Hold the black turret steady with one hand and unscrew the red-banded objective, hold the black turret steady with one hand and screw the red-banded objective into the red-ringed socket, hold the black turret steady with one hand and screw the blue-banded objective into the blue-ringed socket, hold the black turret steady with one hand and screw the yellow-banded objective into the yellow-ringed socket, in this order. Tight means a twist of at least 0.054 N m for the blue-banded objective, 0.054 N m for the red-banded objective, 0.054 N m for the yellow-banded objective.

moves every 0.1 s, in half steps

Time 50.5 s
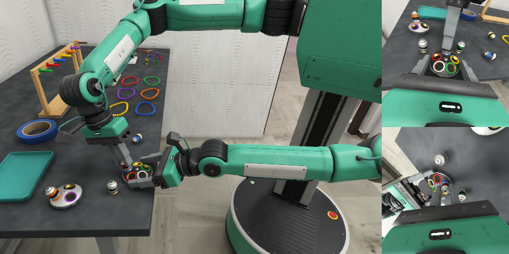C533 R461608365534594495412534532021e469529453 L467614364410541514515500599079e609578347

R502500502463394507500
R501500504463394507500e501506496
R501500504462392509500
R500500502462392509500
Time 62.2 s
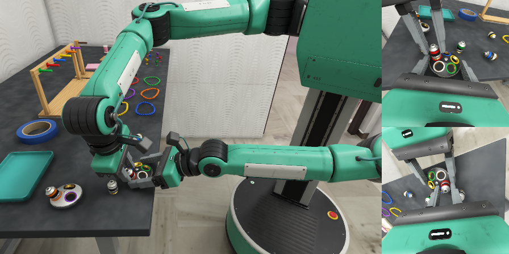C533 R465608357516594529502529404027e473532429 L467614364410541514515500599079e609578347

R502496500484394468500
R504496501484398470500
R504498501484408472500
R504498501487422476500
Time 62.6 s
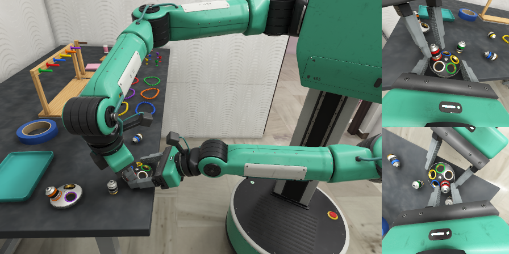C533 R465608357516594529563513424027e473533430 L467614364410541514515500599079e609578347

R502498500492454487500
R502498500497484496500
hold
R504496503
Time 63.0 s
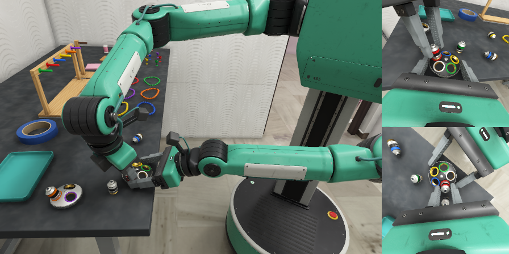C533 R465608357516594529578506438027e473533430 L467614364410541514515500599079e609578347

hold
R502496502500500500490
R502498500502504502500
R502498500503514504500
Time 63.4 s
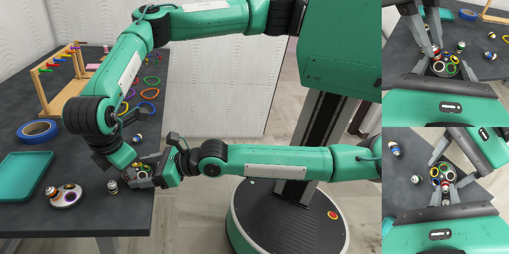C533 R465608357516594529577507436021e473533430 L467614364410541514515500599079e609578347

R502498500508548515500
R502498500513584526500e501494490
R502498500516602532500
R502498500516604532500
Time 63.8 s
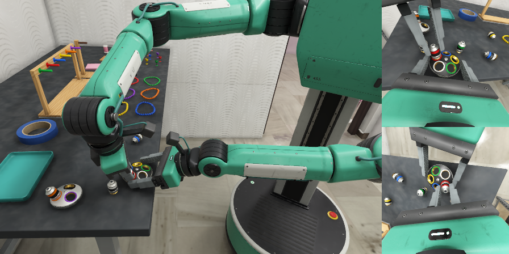C533 R465608357515594530535523409021e473532429 L467614364410541514515500599079e609578347

R502498500516604532500
R502498502516606532500
R502498502516606532500
R502498502518606533500e503494494
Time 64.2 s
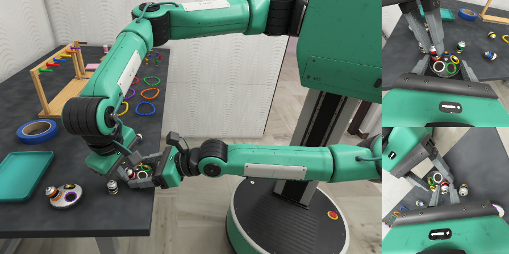C533 R465608357516594529448533421021e473532429 L467614364410541514515500599079e609578347

R502498500518606533500
R504496501518604533500
R504496501516604532500
R504496501516606532500
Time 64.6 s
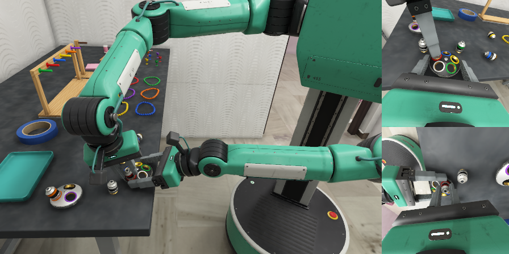C533 R465608357516594529403521485021e473530429 L467614364410541514515500599079e609578347

R504496503518606533500
R504496503518606533500e502492488
R504496501518606533500
R504496501518604533500
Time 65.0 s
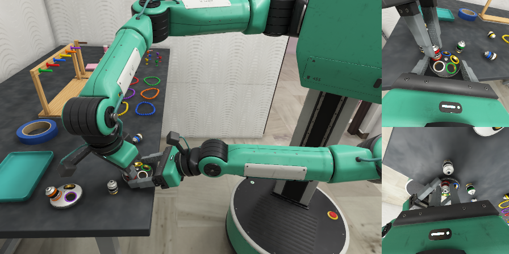C533 R465608357515594530419495559021e473529428 L467614364410541514515500599079e609578347

R504496501516604530500
R504496503516606530500
R504496503516606532500
R504496501518606533500
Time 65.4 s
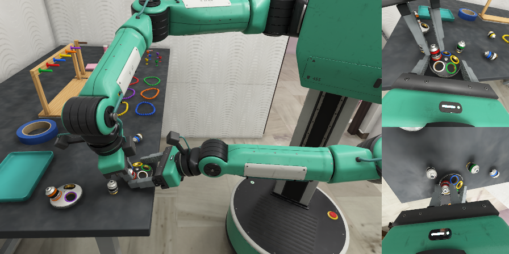C533 R465608357516594529485473595021e473528428 L467614364410541514515501599079e609578347

R504496501516606532500e502492488
R504496501516606532500
R504496501516604532500
R504496501516602530500
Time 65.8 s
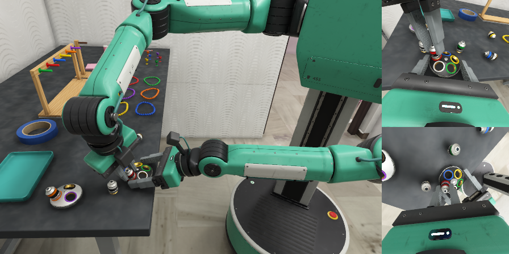C533 R465608357515594529560467573021e473526428 L467614364410541514515500599079e609578347

R504496501514594528500
R502496500513578524500
R502496500508546513500
hold
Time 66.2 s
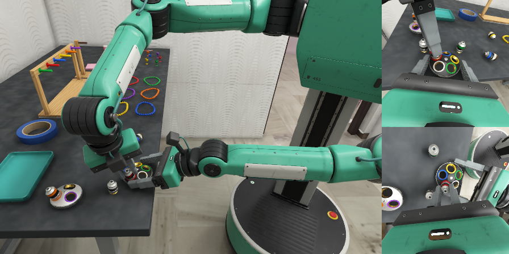C533 R465608357516594530590474535021e473526427 L467614364410541514515500599079e609578347

hold
hold
R504496501498496500510
R504496501497486496506
R504496501492452485500
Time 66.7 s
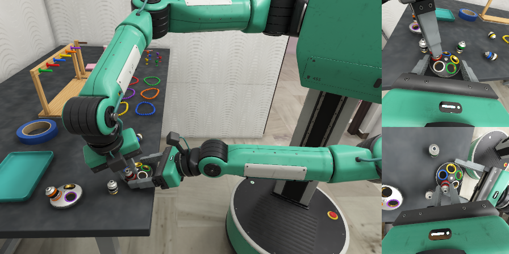C533 R465608357516594529588473539021e473526428 L467614364410541514515500599079e609578347

R504496501487416474500
R504494501484398470500e503502496
R502494502482396467500
R502496502482396467500
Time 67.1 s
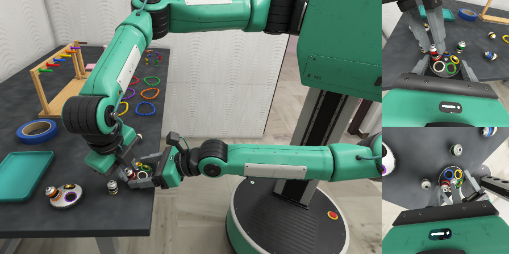C533 R465608357516594529537467587027e473526428 L467614364410541514515500599079e609577348

R502500502484396468500
R502498500482394467500
R504496501482394467500
R504496503482396469500
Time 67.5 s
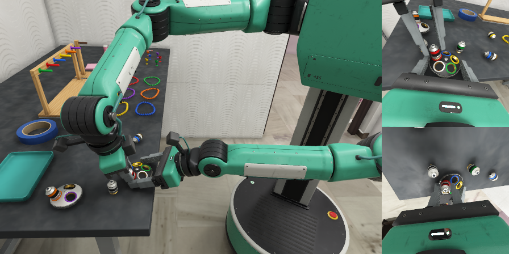C533 R465608357516594529459479589027e473528428 L467614364410541514515500599079e609577348

R502498502482396469500
R502498502482394467500
R502496500484394468500e503502494
R504496501484396468500
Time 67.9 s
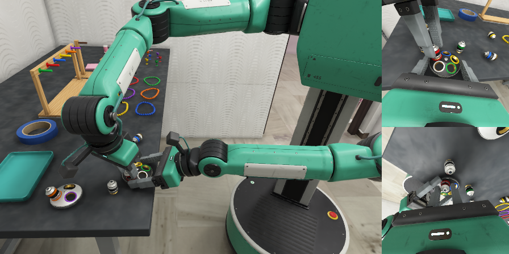C533 R465608357516594530407505536027e473529429 L467614364410541514515500599079e609578347

R504496501482396467500
R502498502482394467500
R502498502482394469500
R502496500482396467500
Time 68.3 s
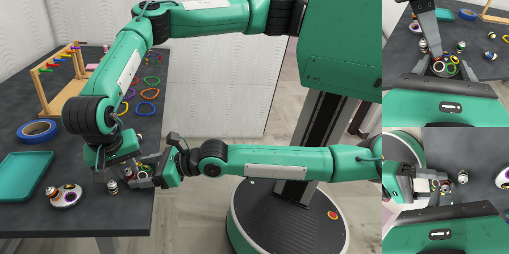C533 R465608357516594530412527460027e473531429 L467614364410541514515500599079e609578347

R504496501484396468500e503504494
R504498501484394468500
R504498501482394467500
R502498502482396467500
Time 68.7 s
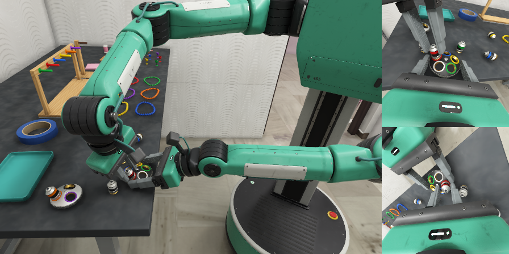C533 R466608357516594530473533410027e473532429 L467614364410541514515500599079e609578347

R502498502482396467500
R502498500482394467500e503502494
R502496500484396470500
R504496501485408474500
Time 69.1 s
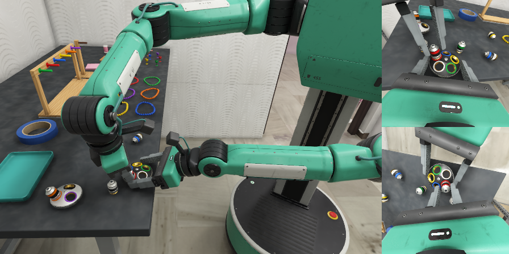C533 R465608357516594529550518415027e473532429 L467614364410541514515500599079e609577347

R504498501487424476500
R502498500492454485500
hold
hold
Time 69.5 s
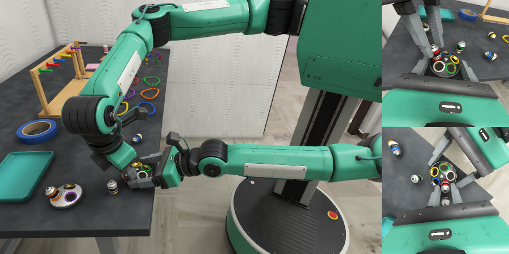C533 R465608357516594529578506438027e473533430 L467614364410541514515500599079e609578347

hold
R504496503502504502489
R504496503503514506500
R502496500508548515500
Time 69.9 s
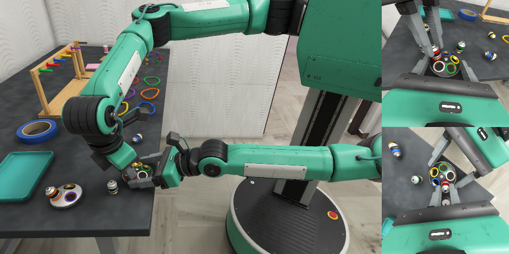C533 R465608357515594530575508435021e473533430 L467614364410541514515500599079e609578347

R502496500513584526500
R502496500516602532500
R502496502518606533500e501494490
R504496503516606532500
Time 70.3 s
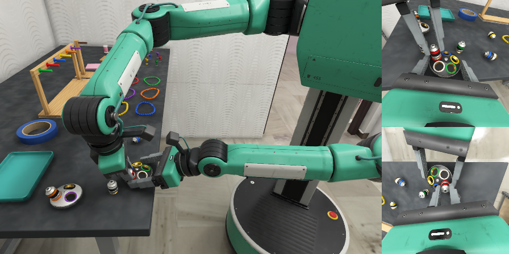C533 R465608357515594530525525407021e473532429 L467614364410541514515500599079e609578347

R502496500516606532500
R502496500516604532500
R502496500518604533500
R504496503518606533500
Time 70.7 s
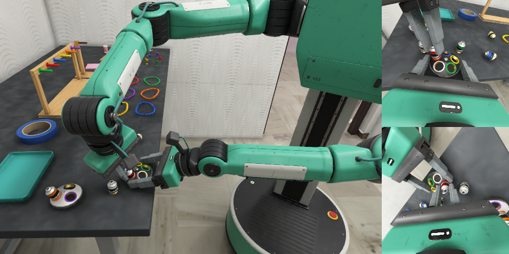C533 R465608357516594530448533421021e473531429 L467614364410541514516500599079e609578347

R504496503516606532500e501492492
R504496503516606532500
R502496500518606533500
R504496501518606533500
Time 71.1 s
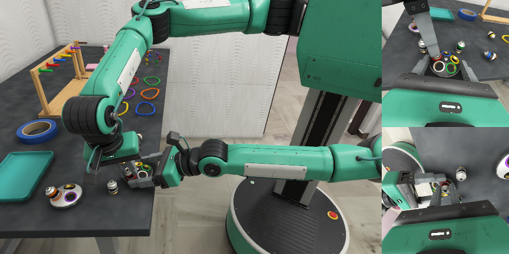C533 R465608357516594529402518496021e473530429 L467614364410541514516500599079e609578347

R504496501518604533500
R504496503516604532500
R504496503516606530500
R504496503516606530500e501494490
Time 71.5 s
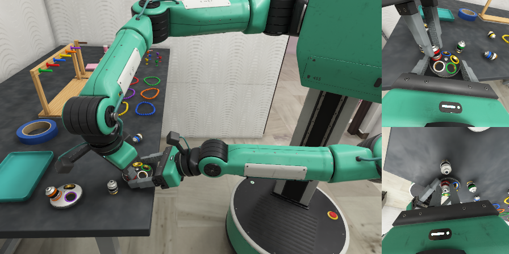C533 R465608357516594529425492566021e473529429 L467614364410541514516500599079e609578347

R504496501518606531500
R504496501518606533500
R504496501516606532500
R504496501516604532500
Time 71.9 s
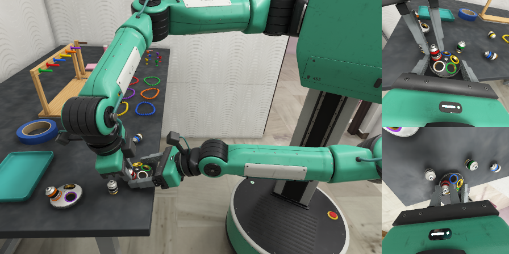C533 R465608357516594530496471595021e473528428 L467614364410541514516501599079e609578347

R504496501516604532500
R504496501516606532500e501492490
R504496501516604532500 Le496494501
R504496501514594528500
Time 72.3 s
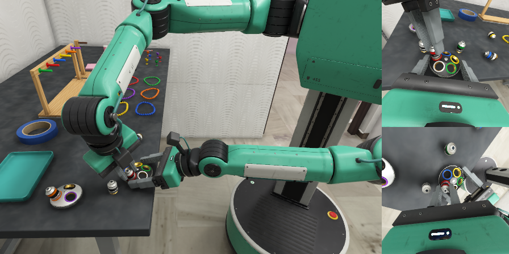C533 R465608357516594530568468566021e473525427 L467614364410541514515500599079e609579347

R504494501511578524500
R504496503506546515500
hold
hold
